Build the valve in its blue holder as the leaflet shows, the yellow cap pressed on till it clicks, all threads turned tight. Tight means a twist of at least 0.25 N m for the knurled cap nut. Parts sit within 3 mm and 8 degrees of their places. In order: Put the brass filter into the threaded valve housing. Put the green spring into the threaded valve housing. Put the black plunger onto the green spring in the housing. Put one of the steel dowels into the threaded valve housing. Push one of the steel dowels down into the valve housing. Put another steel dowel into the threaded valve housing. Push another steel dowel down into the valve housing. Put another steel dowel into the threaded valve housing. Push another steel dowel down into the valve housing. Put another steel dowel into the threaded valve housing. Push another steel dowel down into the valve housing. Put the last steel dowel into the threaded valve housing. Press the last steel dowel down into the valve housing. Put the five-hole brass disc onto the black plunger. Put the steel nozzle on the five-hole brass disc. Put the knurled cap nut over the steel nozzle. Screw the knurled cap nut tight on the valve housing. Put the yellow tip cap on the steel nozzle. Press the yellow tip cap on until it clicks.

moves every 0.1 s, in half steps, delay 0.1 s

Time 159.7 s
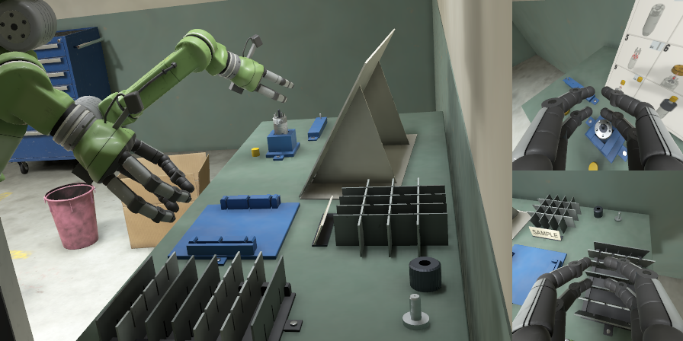C519 R464574453571571499498500400017t518484646i518517646m482517646r482483646e366568494 L508576632573553544544513411009t518513647i518488646m482485648r482512646e392575606

L544506597495504498500
L546510598494506496500
L544508599494506496500
L542508598494506496500
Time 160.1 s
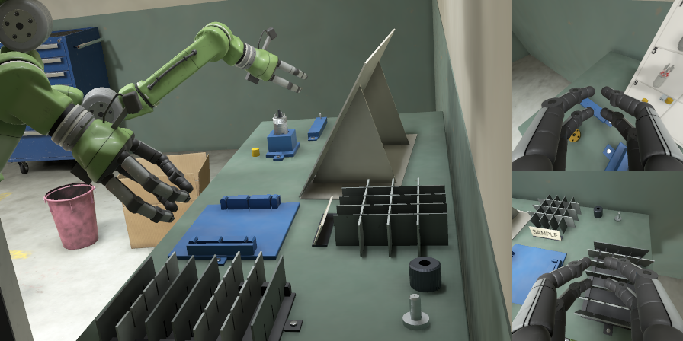C519 R464574453571571499498500400017t518484646i518517646m482517646r482483646e366567494 L518577653575554538541509409009t518513647i518488646m482487647r482512646e401572613

L540510594496506495500
L540522592497506497500
L539538584495506498500
L527562560494504496500
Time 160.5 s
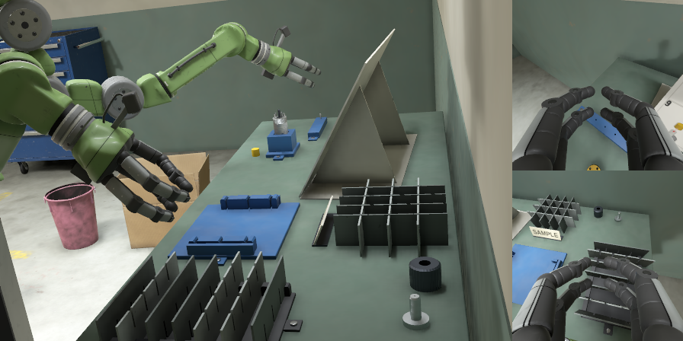C519 R464573453571571499498500400017t518484646i518517646m482517646r482483646e366567494 L528580673578554533537504407009t518513647i518488646m482487647r482512646e411568624

L512578532496504495500
L502570512
L498550501499502498500
L497526497
